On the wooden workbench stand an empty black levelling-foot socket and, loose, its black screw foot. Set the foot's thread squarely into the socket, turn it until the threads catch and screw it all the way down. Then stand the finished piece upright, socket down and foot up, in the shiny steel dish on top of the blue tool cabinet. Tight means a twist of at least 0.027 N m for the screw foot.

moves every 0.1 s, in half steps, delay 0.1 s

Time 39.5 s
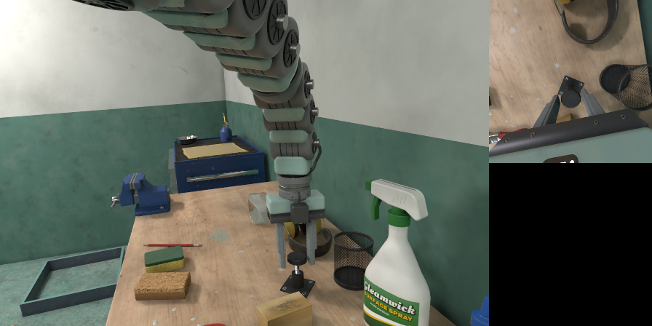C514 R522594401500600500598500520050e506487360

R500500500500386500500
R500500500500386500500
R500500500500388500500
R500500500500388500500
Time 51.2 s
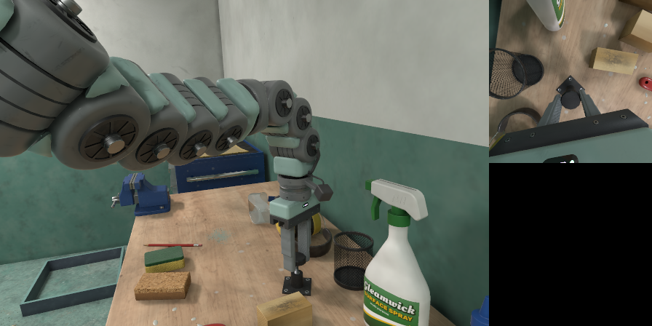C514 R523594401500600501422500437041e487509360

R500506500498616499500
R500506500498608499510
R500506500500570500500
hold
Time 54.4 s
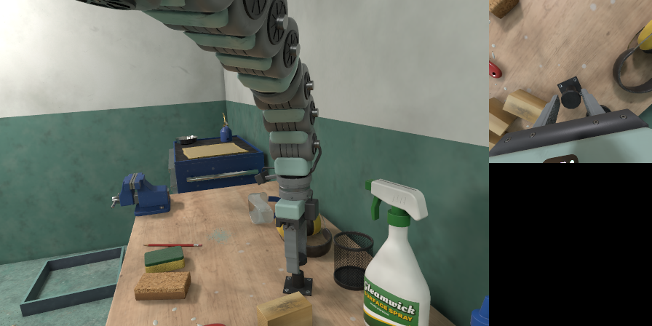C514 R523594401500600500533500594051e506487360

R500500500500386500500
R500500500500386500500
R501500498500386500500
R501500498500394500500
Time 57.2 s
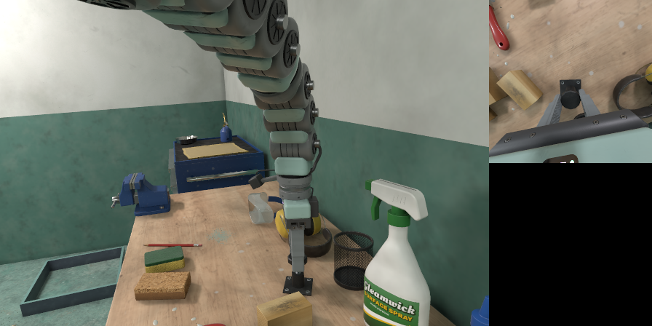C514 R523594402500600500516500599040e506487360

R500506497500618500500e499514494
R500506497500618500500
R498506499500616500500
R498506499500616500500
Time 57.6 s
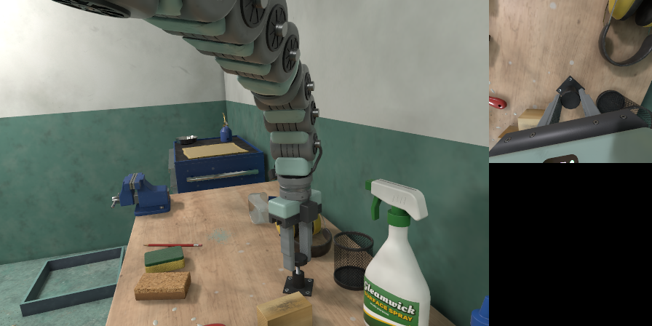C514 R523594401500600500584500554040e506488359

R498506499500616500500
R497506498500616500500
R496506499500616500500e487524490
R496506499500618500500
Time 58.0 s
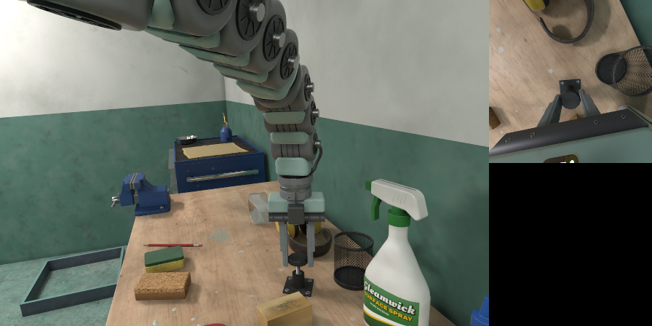C514 R523594401500600500597500474040e505490358

R497506500500618500500
R500506500500616500500e471546495
R499506502500616500500
R499506502500618500500
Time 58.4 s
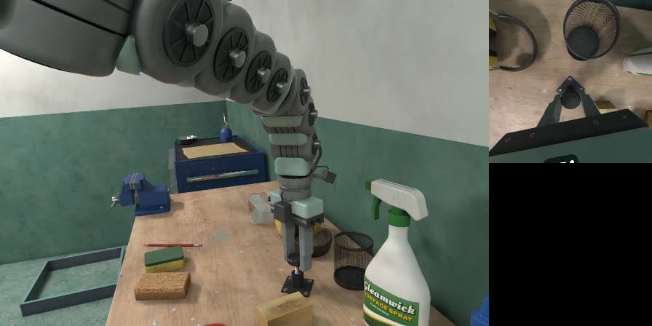C514 R523594401500600500546500411040e501497356

R500506500500616500500
R498506496500614500500
R498506496498614499500
R498506496498614499500
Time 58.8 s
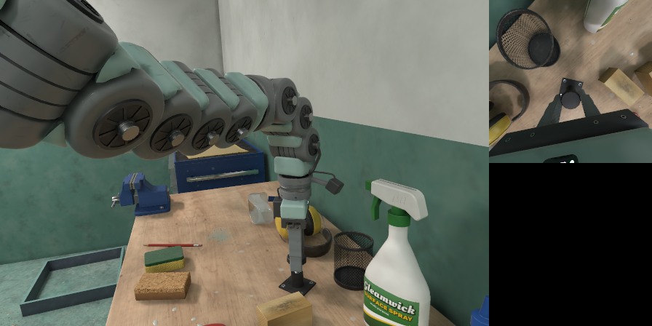C514 R523594402499600501465501406041e489508360

R500506500498616499500
R498506499500616500500
R500506500500616500500
R498506499499612502510
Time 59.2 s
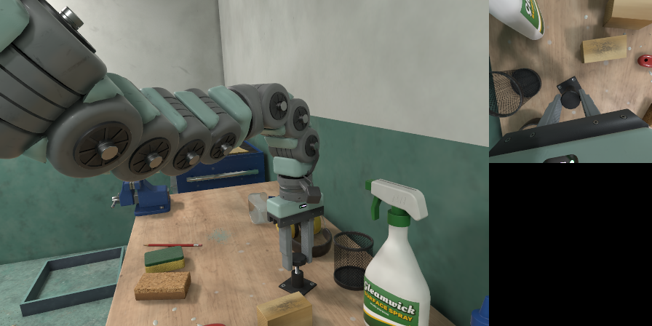C514 R523594401500600501407500462040e484513362

R500506500499576502500
hold
R497506498500506500500
hold
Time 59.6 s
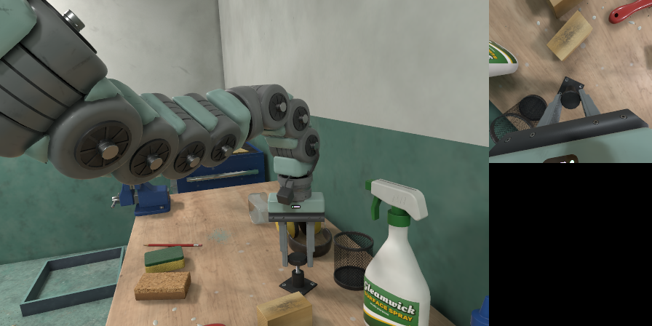C514 R523594402500600500401500516040e484514363

hold
R502500501500494500500
R500500500500458500500
R499498502500416500500
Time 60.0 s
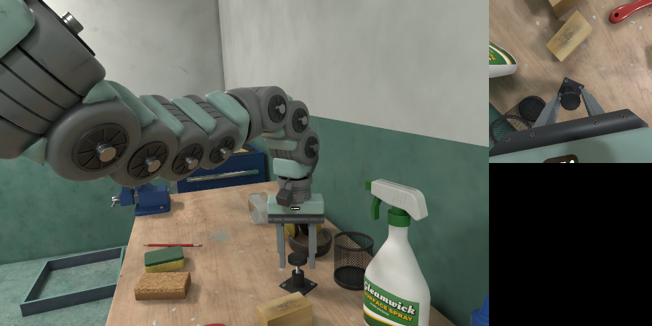C514 R523595401500600500401500514050e484515363

R499496502500392500500e508482496
R502496501500388500500
R504496501500388500500
R500500500500386500500
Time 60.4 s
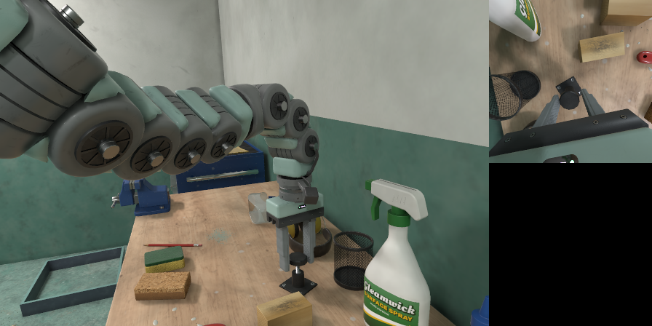C514 R523595401500600500414500448050e485512362

R501498498500386500500
R501500498500386500500
R502498504502386501500e555456475
R500498503502386501500
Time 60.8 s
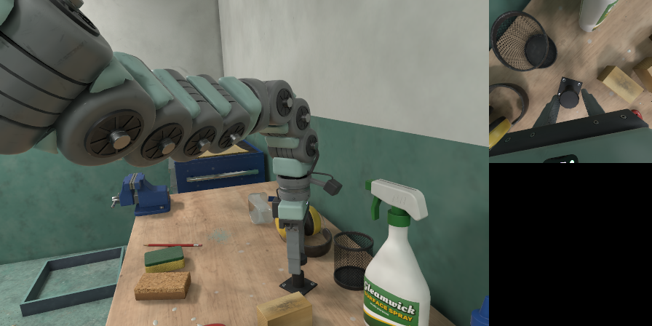C514 R523595401500600500480500402050e489507360

R501500496500388500500
R498500496499388502500
R498500499500388503500
R499498502502386501500
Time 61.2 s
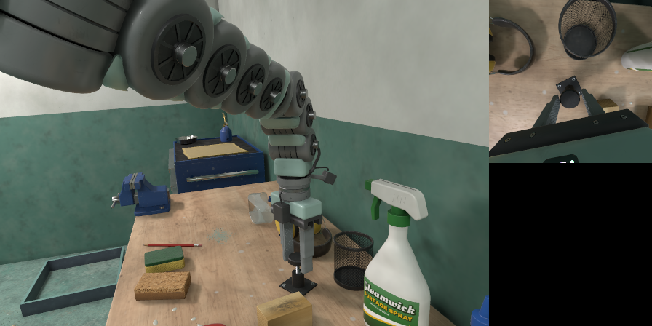C514 R523595401501600499558499419050e501496357

R500500497502386501500
R500500500500386500500
R499500502499388502500
R500498503500386500500
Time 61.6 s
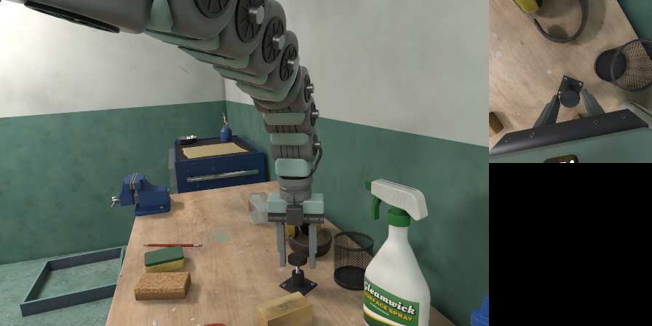C514 R523595401500600500599500487050e505490359

R499498502500386500500
R500500500500386500500
R499500502500386500500
R501500498500386500500
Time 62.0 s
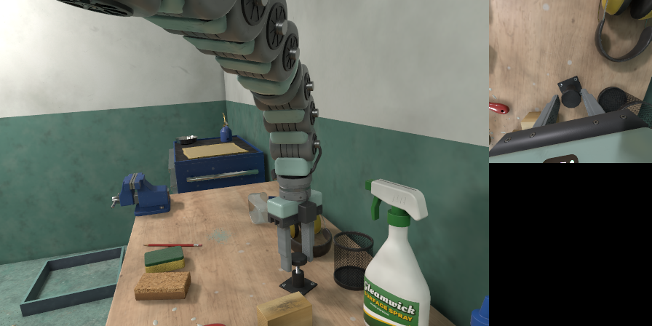C514 R523594401500600500577500564050e506488360

R501500498500386500500
R500500500500386500500
R500500500500386500500
R500500500500388500500
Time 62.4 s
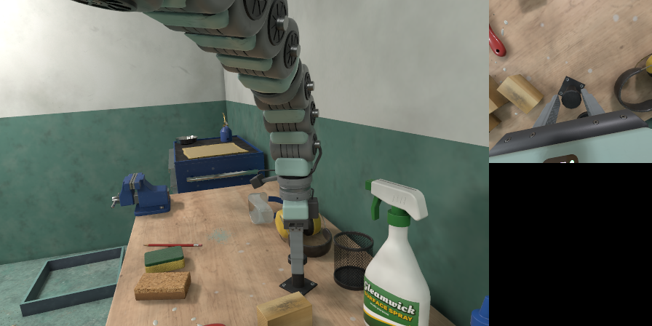C514 R523594401500600500505500600050e506487361

R500500500500388500500
R500500500500392500500
R500500500500426500500
hold
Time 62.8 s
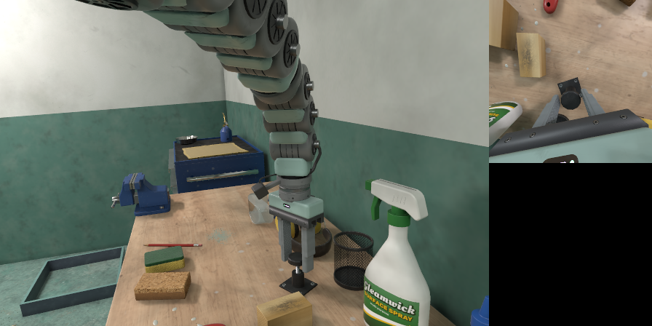C514 R523595401500600500427500568050e506487361

R500500500500494500500
R501500498500500500483
hold
hold
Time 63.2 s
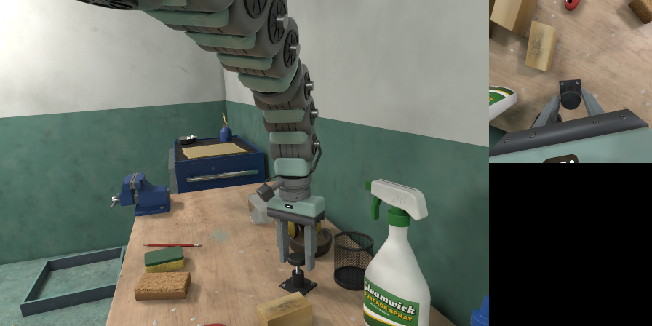C514 R523595401500600500422500563050e506487361

hold
hold
hold
hold
R500500500500500500490
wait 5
R500502500500536500500
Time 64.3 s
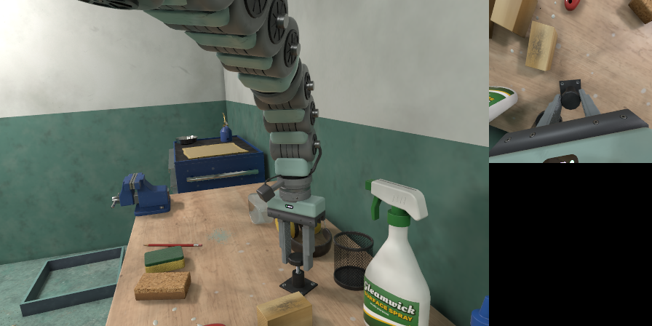C514 R523595401500600500422500563041e506487361

R500504500500572500500
R500504500500596500500
R500506500500608500500
R501506498500616500500e500508497
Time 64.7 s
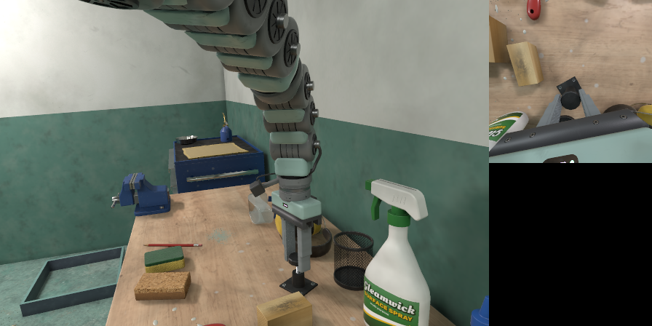C514 R523595401500600500464500593041e506487361

R501506498500618500500
R501506498500618500500
R498506499500616500500
R500506497500616500500e498510496
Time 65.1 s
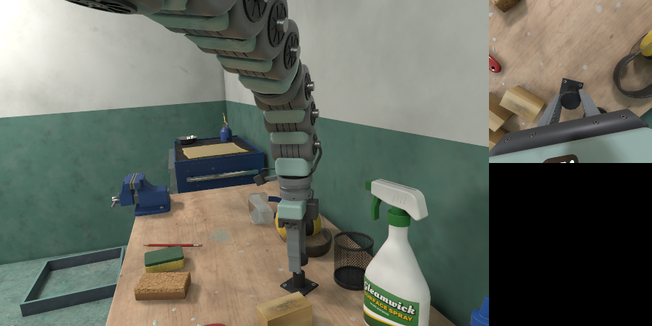C514 R523595402500600500546500589041e506487361

R498506496500618500500
R497506498500618500500
R497506498500616500500e493518489
R497506498500616500500
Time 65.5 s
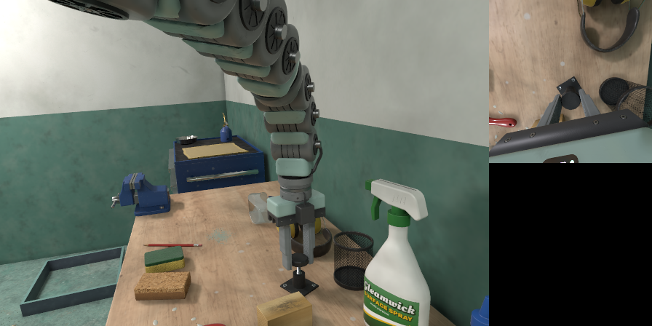C514 R523595402500600500597500526041e506489360

R498506499500618500500
R497506500500618500500
R496506502500616500500e478538493
R496506502500616500500
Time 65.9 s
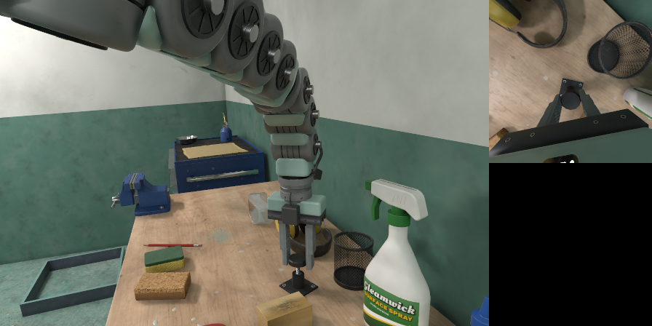C514 R523595401500600500584500445041e504492358

R499506502500616500500
R502504501500614500500
R498506499500614500500
R498506496500616500500
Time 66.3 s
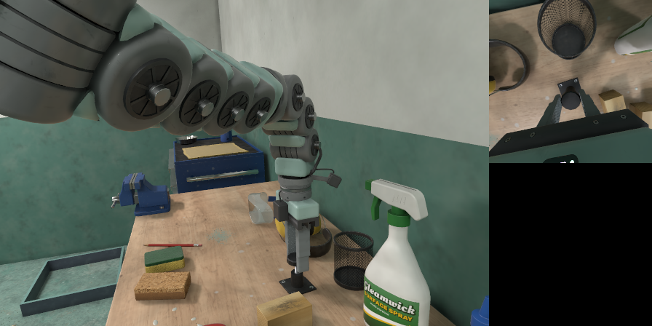C514 R523595402500600500517500401041e497502357

R498506496498616499500
R498506496497616500500
R500506500498616499500
R500506500498616499500
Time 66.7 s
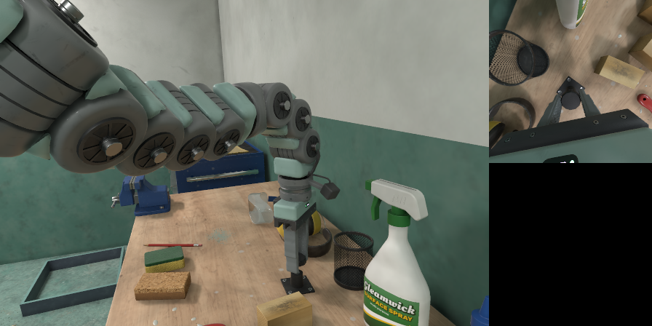C514 R523595401500600501438500421041e486511361

R497506500498616499500
R499506502500616500500
R499506502500612500510
R498506499499574502500
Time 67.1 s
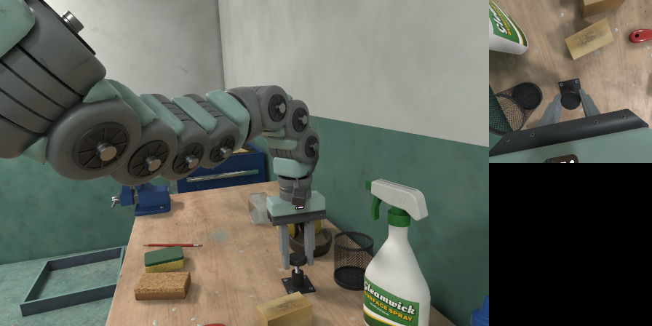C514 R523595402500600501400500493041e484514363

R498506499499530502500
hold
R500500500500496500500
R500498500500460500500
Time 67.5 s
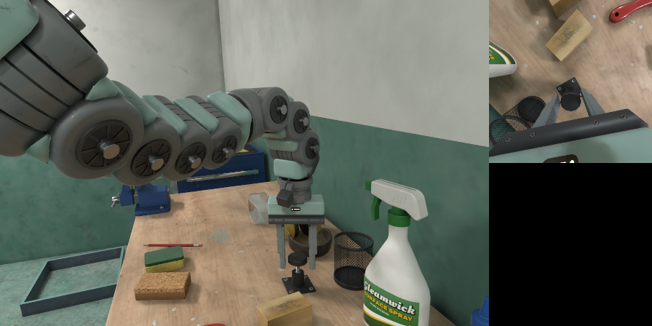C514 R523596401500600500401500515051e485515363

R500496500500416500500
R502496501500392500500
R502496501500386500500e507486498
R500496503500386500500
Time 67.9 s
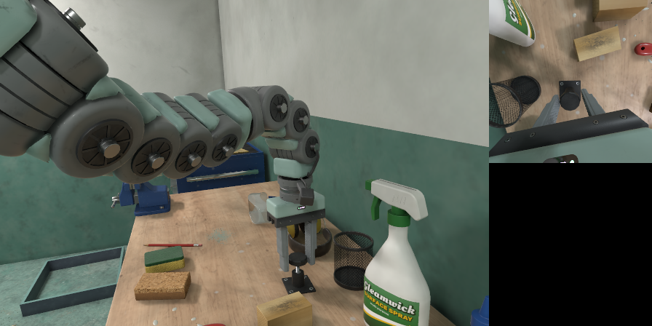C514 R523595401500600500410500457051e485514363

R502498501502386501500e511480489
R499500502502386501500
R503500500500386500500e524472483
R499500502500386500500
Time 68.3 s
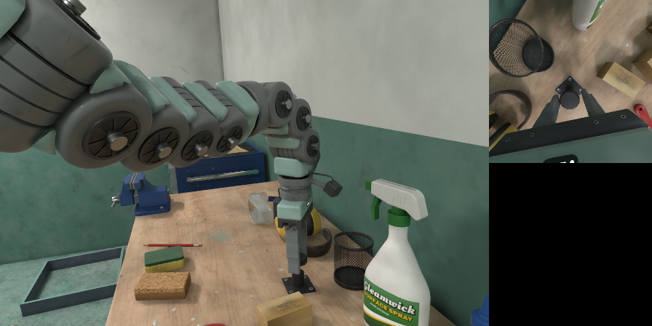C514 R523595402500600500470500405051e487510361

R503496502502386501500e557452473
R500498500502388501500
R502500497500388500500
R497500498499388502500
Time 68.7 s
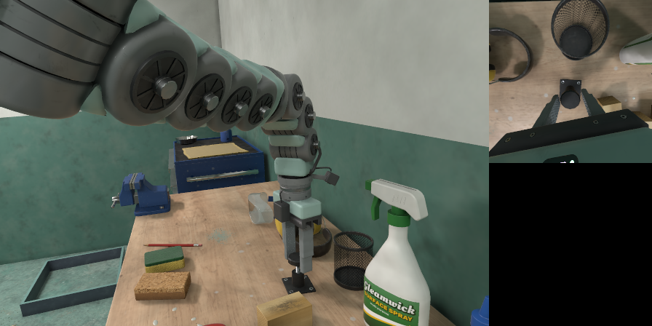C514 R523595402501600500550500413051e497501357

R500500497500388503500
R500500500502386501500
R499498502502386501500
R499498502500386500500
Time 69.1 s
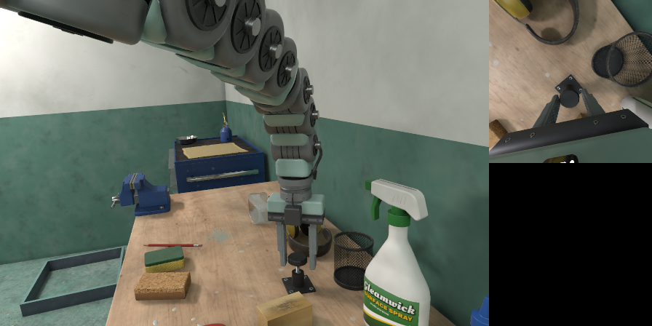C514 R523595401500600500597500477051e505492358

R500500500500386500500
R499500502500386500500
R500500500500388500500
R500500500500388500500
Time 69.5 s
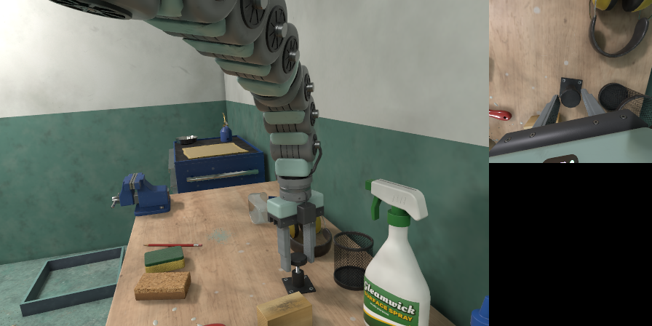C514 R523595402500600500583500556051e506488360

R500500500500386500500
R500500500500386500500
R500500500500386500500
R500500500500386500500
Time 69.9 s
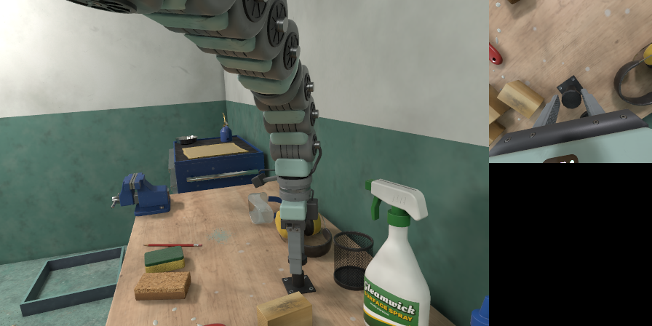C514 R523595402500600500516500599051e506487361

R500500500500386500500
R500500500500386500500
R503500500500392500500
R502500501500428500500
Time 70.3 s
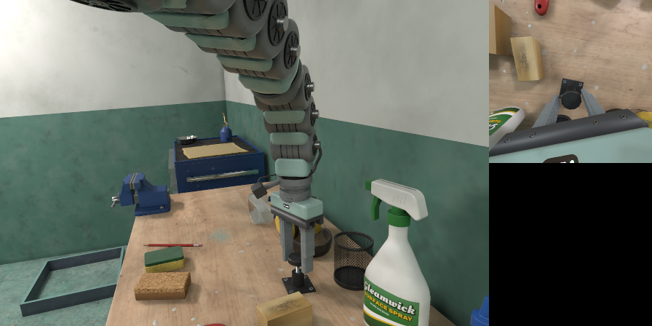C514 R523595402500600500438500579051e506487361

R500498500500470500500
hold
R501500498500500500482
hold
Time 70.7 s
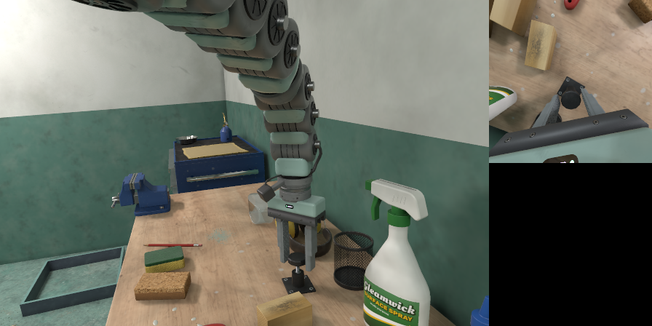C514 R523595402500600500422500563051e506487361

R500500500
hold
hold
hold
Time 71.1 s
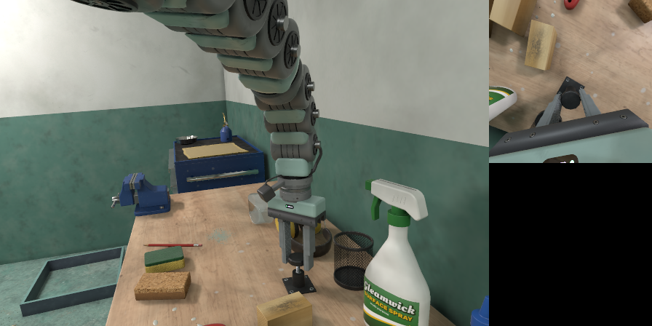C514 R523595402500600500422500563041e506487361

hold
hold
R500502500500536500500
R500504500500572500500
R500506500500596500500
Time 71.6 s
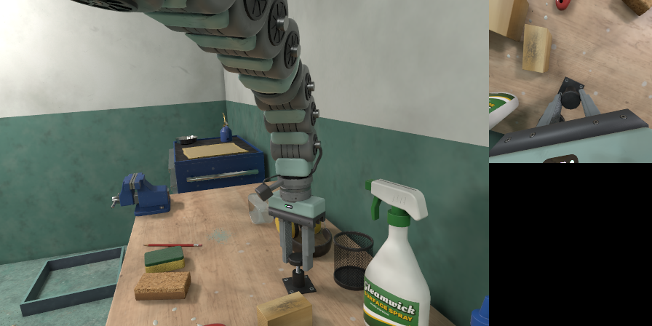C514 R523595402500600500434500575041e506487361

R500506500500608500500
R501506498500616500500
R501506498500618500500e500510497
R500506497498618499500
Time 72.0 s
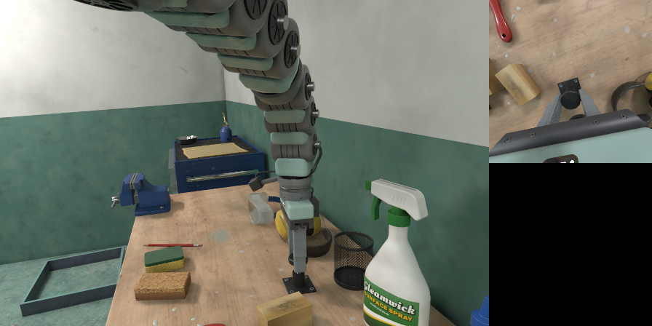C514 R523595402500600500505500600041e506487361

R500506497500616500500
R498506496500616500500
R498506496500618500500e498518493
R496506499500618500500
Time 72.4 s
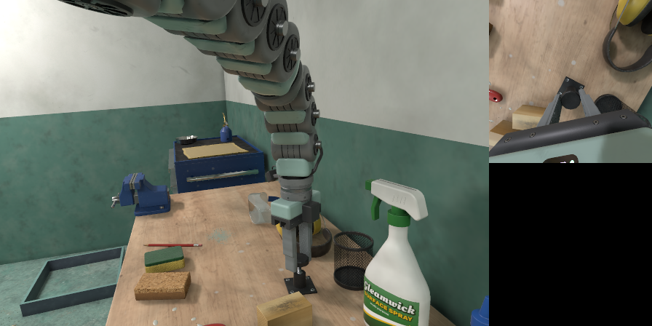C514 R524595402500600500578500563041e506488360

R496506499500616500500
R497506500500616500500
R497506500500616500500
R496506502500616500500
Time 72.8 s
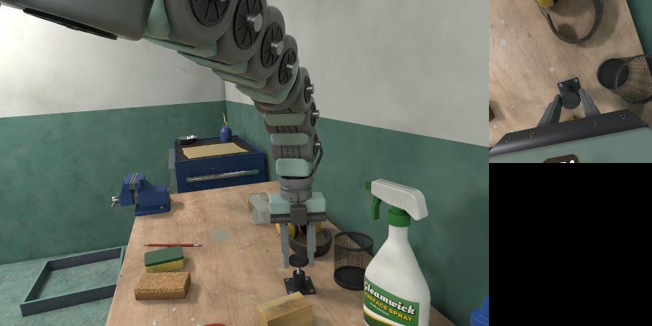C514 R524595402500600500599500484041e505491359

R496506502500616500500e473540492
R497506500500618500500
R496506502500618500500
R499506502500614500500
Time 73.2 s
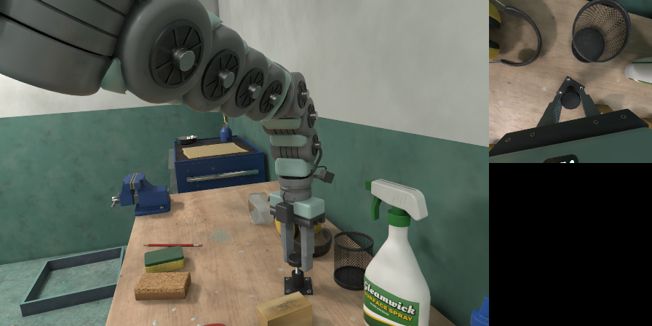C514 R523595402500600500554500416041e500498357

R500506500500612500500
R500506497500614500500
R500506497498616499500
R498506499498616499500
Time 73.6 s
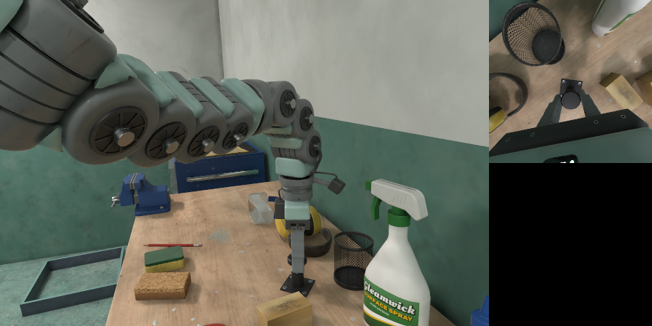C514 R523595402499600501475500403041e489509360

R498506499498616499500
R500506500498616499500
R499506502498616499500
R499506502498616499500
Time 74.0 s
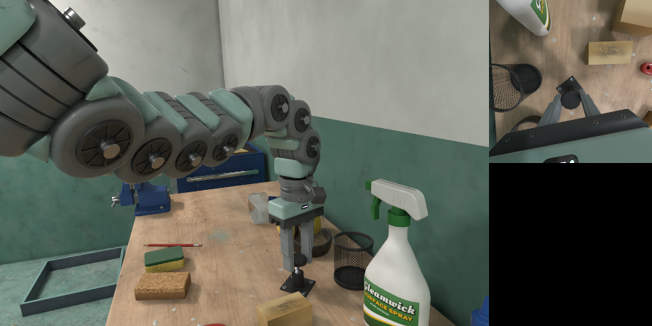C514 R523595401500600500411500454041e485514362

R497506500500610500510
R500506500500574500500
hold
hold
